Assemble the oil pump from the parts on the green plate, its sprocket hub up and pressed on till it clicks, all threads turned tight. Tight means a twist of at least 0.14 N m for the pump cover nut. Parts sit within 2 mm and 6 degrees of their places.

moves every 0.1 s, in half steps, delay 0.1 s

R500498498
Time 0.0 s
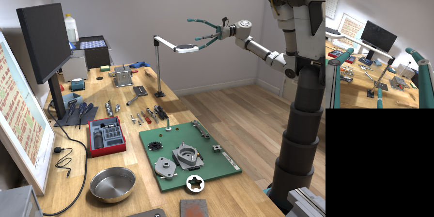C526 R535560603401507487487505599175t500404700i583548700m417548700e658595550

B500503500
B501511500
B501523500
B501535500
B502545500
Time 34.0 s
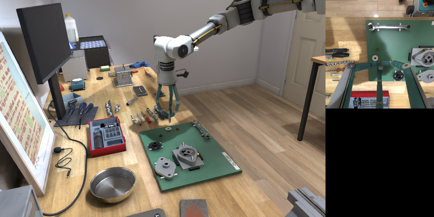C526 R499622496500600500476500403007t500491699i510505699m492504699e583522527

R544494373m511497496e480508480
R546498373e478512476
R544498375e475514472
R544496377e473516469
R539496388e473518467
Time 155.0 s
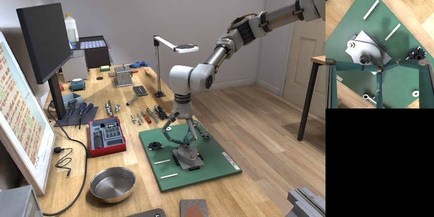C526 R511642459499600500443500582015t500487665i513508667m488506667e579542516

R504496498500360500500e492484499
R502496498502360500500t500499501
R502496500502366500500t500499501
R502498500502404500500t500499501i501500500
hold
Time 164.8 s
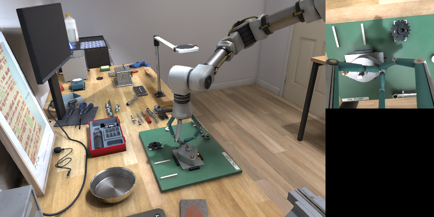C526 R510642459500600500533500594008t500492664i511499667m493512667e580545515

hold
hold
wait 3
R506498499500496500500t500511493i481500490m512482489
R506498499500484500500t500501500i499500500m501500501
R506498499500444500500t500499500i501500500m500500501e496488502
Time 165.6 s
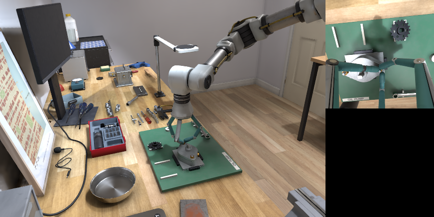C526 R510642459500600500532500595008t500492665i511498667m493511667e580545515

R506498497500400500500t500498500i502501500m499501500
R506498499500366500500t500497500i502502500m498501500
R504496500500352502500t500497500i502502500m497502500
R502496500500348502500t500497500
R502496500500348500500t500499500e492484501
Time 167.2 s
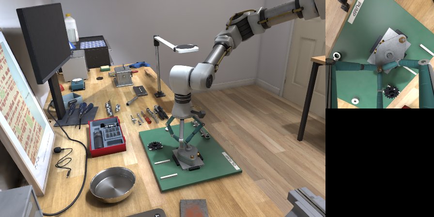C526 R511642459500600500406500466017t500485667i513507668m487508668e577537516

hold
Rt500505500i495497500m504497500
Rt500501500i499499500m501500500
Rt500504497i495497496m506497496
Rt500505497i494497496
hold
R504500500500502500500i494497497m506496497
R504500500500512500500i493496496m507496496
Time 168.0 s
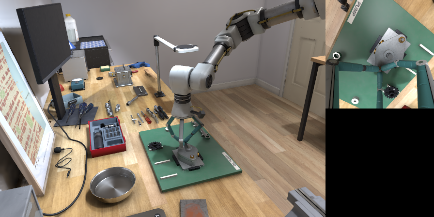C526 R511642459500600500406500466007t500492666i509506668m490506668e577538516

R504500500500528500500t500504499m508495496
R504500500500540500500t500505498i492495495m509495495
R504500500500546500500
R504500498500550500500t500505497i490495494m509493494
R502500498500550500500t500506497i488495494m509492494
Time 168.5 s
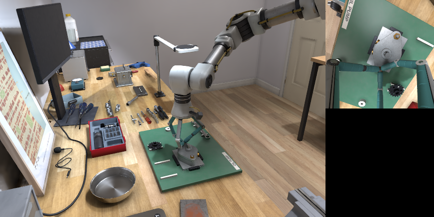C526 R511642459500600500401500485007t500492666i510505667m491507667e577538516

R502502498500542500500
R504502498500526500500t500508496i486496493m510490493
Rt500509495i484496492m510489492
Ri483496491m511488492
Rm512487491
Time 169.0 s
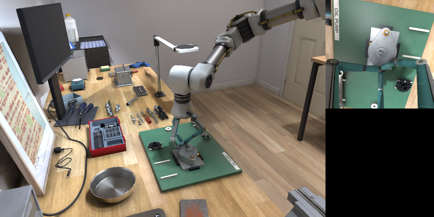C526 R511642459500600500400500510008t500492666i511503668m492508668e577539516

Rt500510494i482496490m512486490
R504502500500506500500t500511494i481495490m513486490
R504502500500524500500t500511493i480495489m513485489
R502502500500546500500
R502502498502564500500t500513492i478495487m514483488
R504502500502566500500e500504498
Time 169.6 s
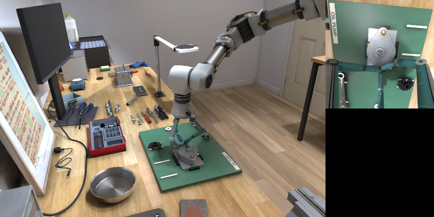C526 R511642459500600500402500520008t500492666i511503667m492509668e578540516

R504502500500550500500t500514492i476497487m515481487
Ri475497486m515479486
Rt500515491i474498485m515477485
hold
Rt500516490i472498484m516475484
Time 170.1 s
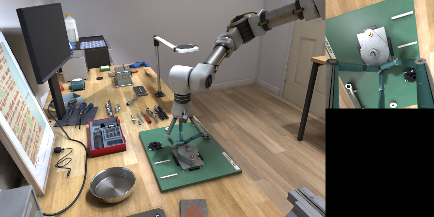C526 R511642459500600500413500549009t500492665i512501667m493511667e578540516

hold
R504500500502512500500t500517489i471499482m517474482
R504500500500532500500i470499482m517473481
R504500500500552500500t500518488i469499481m518472480
R504500502500564500500
R504500502500566500500t500519488i468500481m518470480
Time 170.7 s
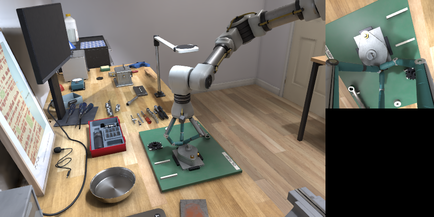C526 R511642459500600500421500561008t500492665i511500667m493511667e578540516

R506500503500566500500t500519488i470501481m517468479
R508500503500556502500t500519487i474491481m522478480
hold
Rt500520487i475491482m516481485
R506500503500506500500t500517491i477492486m512483487
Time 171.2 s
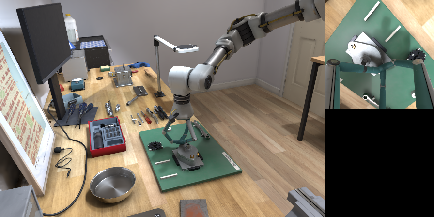C526 R510642458500600500452500588000t500496662i506498663m505507663e578542516

Rt500494505i500505504m492494504
Rt500498503i495502501m497492501
Rt500497503i497503501m495495501
Rt500501500i498502500m495498500
Ri499502500m496500500
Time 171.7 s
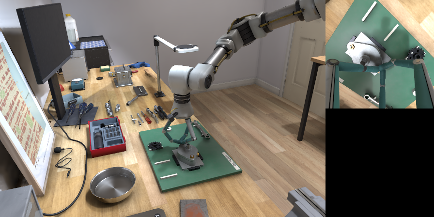C526 R510641459500600500455500589002t500493665i507498666m503507665e579542516

Rt500499499i500502499m495500500
Rt500498500i501503500m495500501
Rt500497500i501503500m494500501
Rt500494501i505505501m489502502
Rt500486502i510510502m483504502
Rt500485503i515514503m478506503
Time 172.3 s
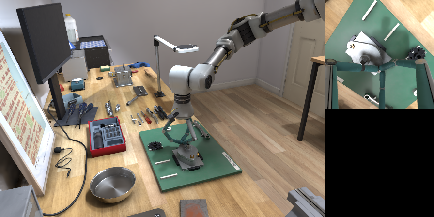C526 R511642459500600500455500589009t500488665i510502665m495510664e579542516

Rt500491502i515513503m480504503
Ri505504501m494500501
Rt500497502i499499500m502498500
Rt500496502i496497500
hold
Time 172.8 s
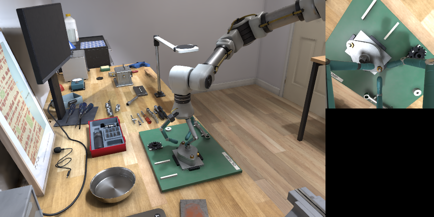C526 R511642460500600500455500589036t500478666i522513667m478512667e579542516

Rt500496502
Rt500495502
Rt500495503
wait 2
R503492492
R503488492t500496502
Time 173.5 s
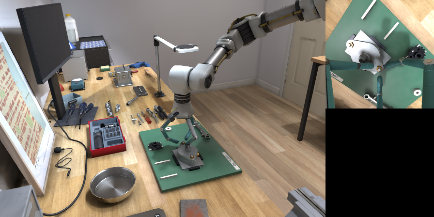C526 R511642460500600499455500589034t500476667i520512667m479512667e579542516

hold
R501490494
hold
hold
Rt500499500
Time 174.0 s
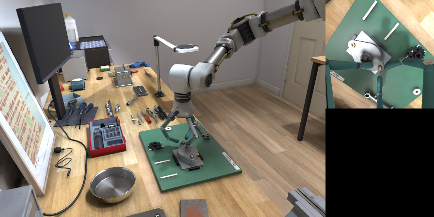C526 R511641459500600500454500589036t500474669i520512667m479512667e579542516

hold
hold
Rt500499500
Rt500499500
Rt500500499
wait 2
R502502498502476500500t500501500i498499500m502499500
R502504498502452500500t500507500i496497500m504498500e494492497
R502508498502432500500t500510500m504498500
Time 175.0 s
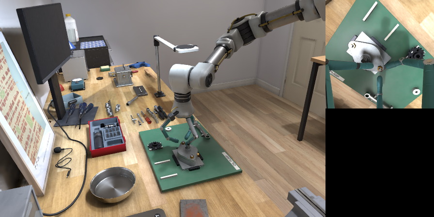C526 R511641459500600500452500588035t500475667i520512667m480512667e579542516

R502506498500432500500t500504500i496497500m504498500
R502504498500450500500t500503500i496498500m504498500
Ri498499499m502499499
Rt500508496i492496496m507495496
Rt500501499i498499499m502499499
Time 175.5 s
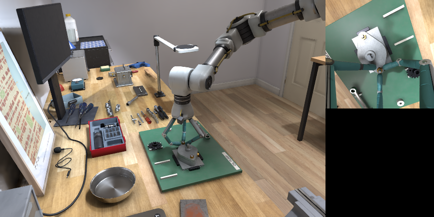C526 R511642459500600500422500562020t500484667i514508667m486509667e578541515

Rt500505497i492496497m507496497
Rt500497503i503502503m498501503
Rt500502503i498499503
Rt500502503i503501503
Rt500504501
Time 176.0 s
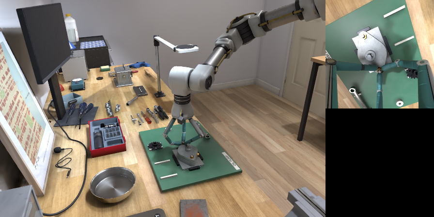C526 R511642459500600500421500562013t500488667i510506668m487507667e578541515

Rt500501500i499499500m501500500
Rt500508494i488493493m511494494
Rt500517487i478487484m521488485
Rt500523482i473485478m527484479
Rt500519486i473485478
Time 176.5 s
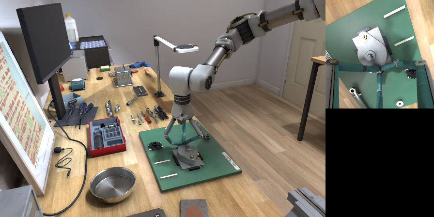C526 R511642459500600500421500562007t500493664i509505667m488507667e578541515

Rt500519487
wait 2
R502498500500518500500
R502498500500538500500
R502498500500552500500t500518488m527484479
R502496500500554500500
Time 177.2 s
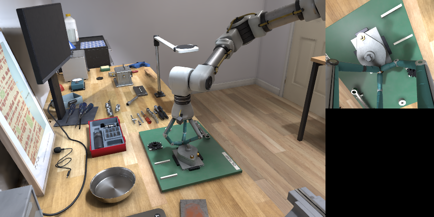C526 R511642459500600501427499569007t500493664i509504667m489507666e578541515

R502496500500538500500
R502498500500522500500t500518489i470487477
hold
hold
Ri470488477m524481478
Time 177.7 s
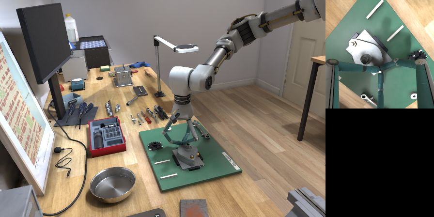C526 R511642459500600500447500585007t500493664i511503667m491508666e578542515

hold
hold
Rt500517490i469489476
hold
R502498498
hold
Rt500517491i468490476m523480478
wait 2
R502498500500520500500
R502498500500536500500
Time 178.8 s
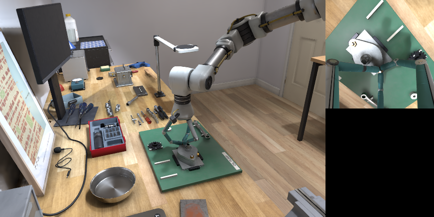C526 R511642459500600500447500585007t500493664i510503667m491508667e578542515

R502498500500536500500t500516491i468490475m523479477
hold
Rt500516492i467492475m523478477
hold
hold
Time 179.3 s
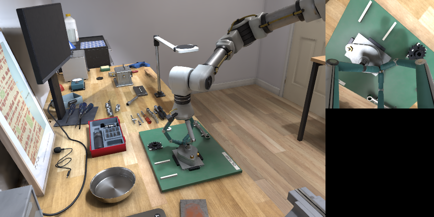C526 R511642459500600500462500592008t500493664i511502667m491509667e579543515

Ri466492474m522477476
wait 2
R502496498t500508497i482494489m513488490
Rt500501500i499500500m501500500
R502494498t500499500i501500500m499500500
R502492498t500498500i501501500m498501500
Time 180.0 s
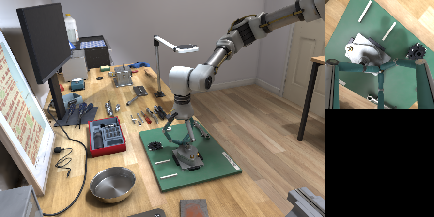C526 R511642459500600500462500592008t500492665i511502668m491509667e579543515

R502478498t500497500i502501500m498501500
R500464500t500497500i503502500m498502500
R488446503t500491501i507506500m493503500e495476507
R469442511t500488502i508508500m491503500e486474499
R440452520t500490502m493501500
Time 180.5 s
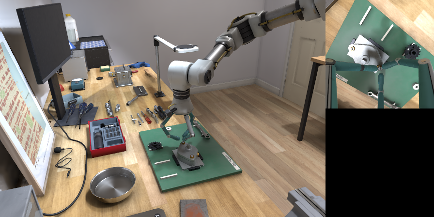C526 R509636459500600500462500593021t500485665i516506667m485512667e579541516

R413472531m496500500
R397486534t500498501
R395496537
R409510531
R430526525
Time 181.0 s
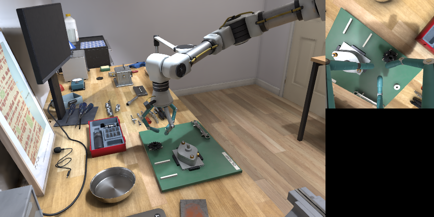C526 R490632466501600500462500593034t500477667i521511668m480512667e572539509

R459536514
R482536506
R496524502
hold
hold
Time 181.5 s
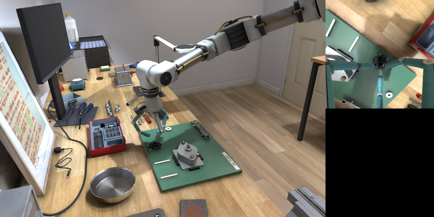C526 R483639469500600500462500593034t500477667i521511668m480512667e567543500

hold
R504496498
hold
R504504498
R504516498
R504530496
R504538496
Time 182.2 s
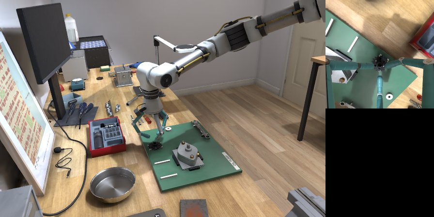C526 R483641469500600500462500593034t500477667i521511668m480512667e567543499

R504538498
R504532498
R504520498
hold
hold
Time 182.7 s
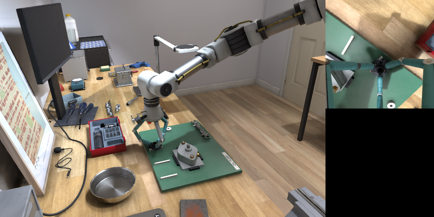C526 R483648468500600500462500593034t500477667i521511668m480512667e567547496

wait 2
Rt500505500i495498500m504497500
hold
Rt500505500m504497500
Rt500505500i496498500m504498500
Rt500505500i496497500m504498500
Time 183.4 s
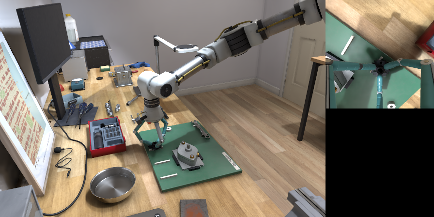C526 R483648468500600500462500593024t500482667i516509668m484509667e567547496

Rt500505500i496497500m504498500
Rt500501500i499500500m501500500
Rt500504497i495497496m505497497
Rt500507495i490495494m509495494
R502498500t500509494i488493493m512493493
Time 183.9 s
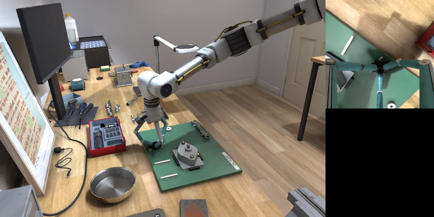C526 R483648468500600500462500593018t500486667i514508667m486508667e567547496

R504486500e496490498
R504468498
R508442495t500506497i490495495m510495495
R513418493t500504498i492496496m508496496
R536412478i491495495
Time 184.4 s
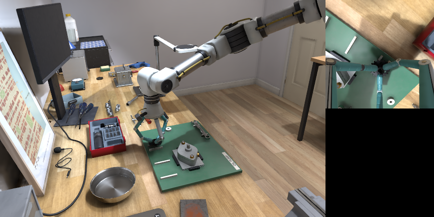C526 R483643468500600500462500593017t500487666i514508667m486508667e567545497

R568428459500498500500t500506497i490495494m510495495
R597456440t500507497i489494494m511494494
R614478430500496500500i488494494e531492551
R613492428
R606498435
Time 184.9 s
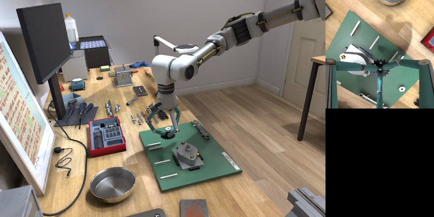C526 R499632458499600501461499592017t500487666i514508667m486508667e572540509

R589498445500498498500
R570498459
R547498471
R526498483
hold
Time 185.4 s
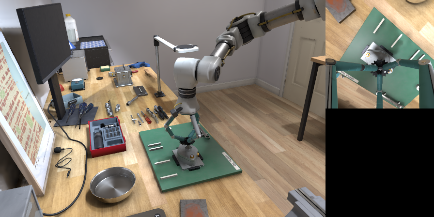C526 R514632448499600501460499592017t500487666i513508667m486508667e576541514

hold
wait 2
R502502500502500502500
R502508500505500506500
R502510500
R504510498
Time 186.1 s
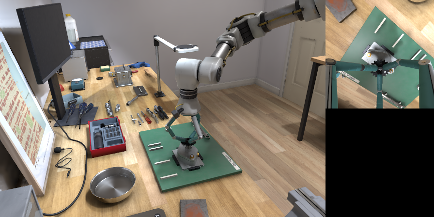C526 R515633448499600502460498592017t500487666i513508667m486508667e577541514

R502506498i488495493m512495494
R502506500
R502506500
hold
R504502498
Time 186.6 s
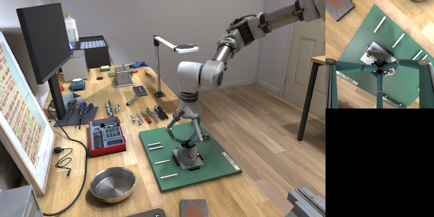C526 R515635448497600503460497592016t500487666i513508667m486508667e577543513

hold
hold
R502498500
hold
hold
hold
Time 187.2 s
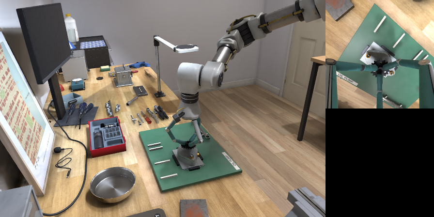C526 R515636448497600503460497592017t500487666i513508667m486508667e577543513

R502500500500502500500
R502502500500506500500
R502506498500508500500
R502508498500508500500
R502510498
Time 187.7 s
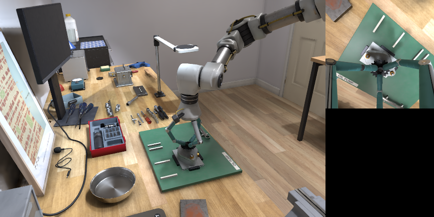C526 R515637448498600503463497593016t500487666i513508667m486508667e577543513

R504510500t500506498i487495493m513495493
R504510500
R504516500
R504520500
R504522500
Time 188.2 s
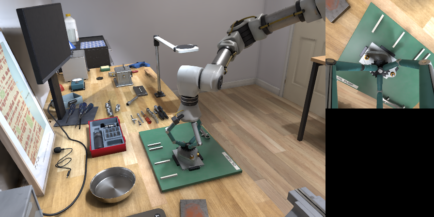C526 R515638448497600502464497593017t500487666i513508666m486508665e577544512

R504526500i488495494m512495495
R504530502t500508495i489493495m511493496
R504530502
R504526502
R504516502
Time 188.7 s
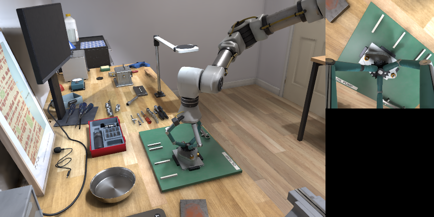C526 R515639448497600502464497593017t500488664i513509664m485509664e577545512

R506506501
R506498501
R506490501
R504486500
R504484500e499488506
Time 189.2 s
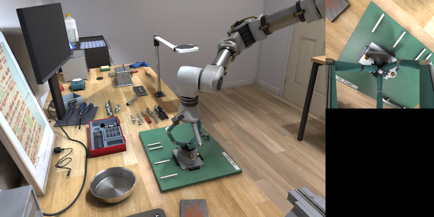C526 R515639448498600502464497593017t500487665i513508666m486508666e577545512

hold
R504488498
hold
hold
hold
R502498498502498500500
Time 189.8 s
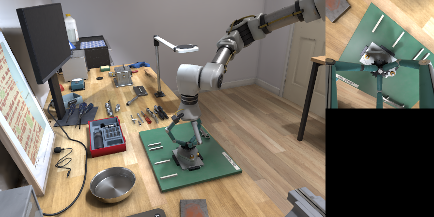C526 R515637448498600503464497593016t500487665i513508666m486508667e577543513

R502500498504496500500
R502502496504496500500
R502502496504496500500
R502500496
hold
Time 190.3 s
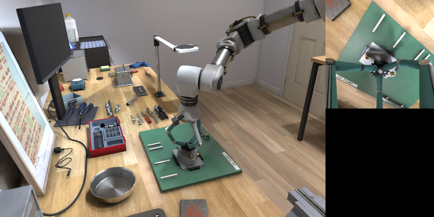C526 R515638448498600505462495592016t500487665i513508666m486508667e576544511

hold
R502498498t500505498i493496496m508496496
Rt500502499i497498499m503499499
Rt500499500i501500500m500500501
Ri501501500m499500500
Rt500498500i502501500m499501500
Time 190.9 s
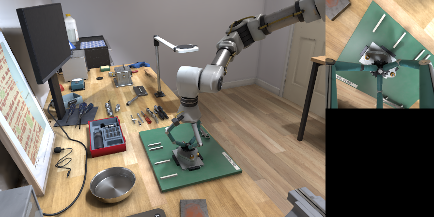C526 R515638448498600505462495592019t500486666i514509667m485509668e576544511

Rt500498500i502501500m498501499
Rt500494500i505502500m495503499
Rt500493501i505502500
Rm497502500
Ri502501501
R502494500t500499501
R502476500t500499501
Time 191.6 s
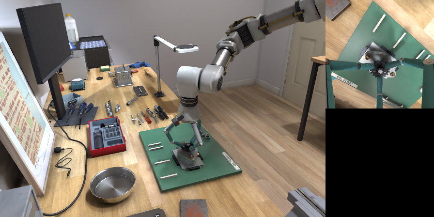C526 R515638448498600505462495592033t500478666i520511667m479512667e576544511

R504454498500496504500
R506434497500480516500
R512424499501462532500
R514426503505444546500
R518432502508434556500
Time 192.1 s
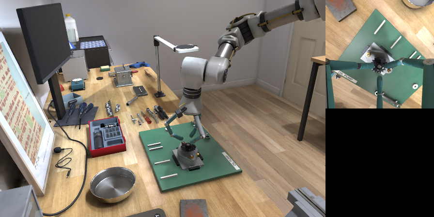C526 R514629448490599505454491588034t500477667i520512668m479512667e578540516

R516438500512430561500
R516442498518432562500
R516442498522440558500
R514446497521450550500
R508460497515468533500
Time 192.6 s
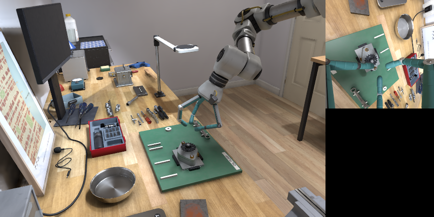C526 R514615448449586499429458556034t500477667i520512668m479512667e589534529

R504478498
hold
hold
hold
hold
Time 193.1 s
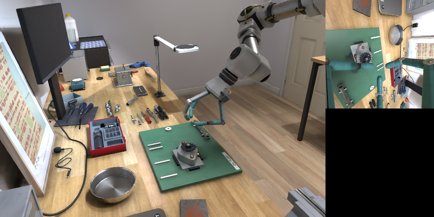C526 R514610448437578497429444543034t500477667i520512668m479512667e593533532

hold
hold
hold
hold
hold
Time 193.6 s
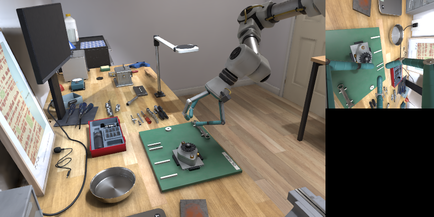C526 R514610448437578497429444543034t500477667i520512668m479512667e593533532

hold
